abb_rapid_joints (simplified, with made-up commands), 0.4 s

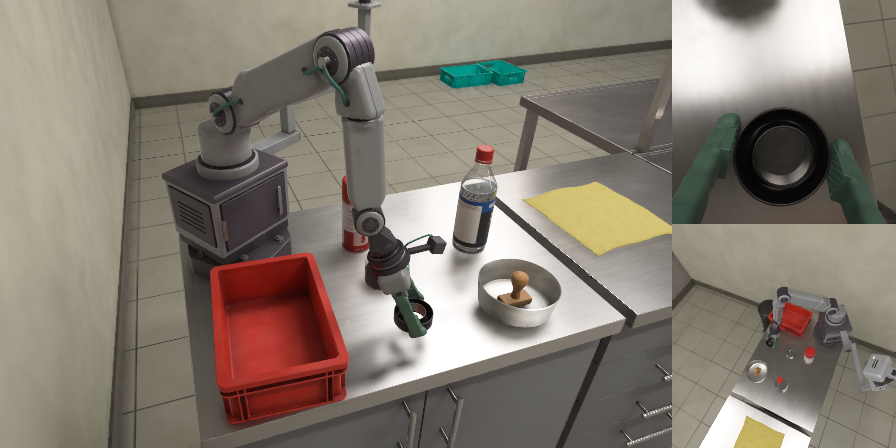R joints 3 57 117 133 20 11, 439 28 874, 34 23 -91, 55 -83 0, 69. Camera 729 -548 1488, -53 64 -56, 78 63 -1
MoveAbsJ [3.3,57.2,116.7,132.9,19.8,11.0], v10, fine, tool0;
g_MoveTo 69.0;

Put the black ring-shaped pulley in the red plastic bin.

MoveAbsJ [6.5,51.7,122.5,130.3,20.2,11.0], v80, fine, tool0;
g_MoveTo 64.4;
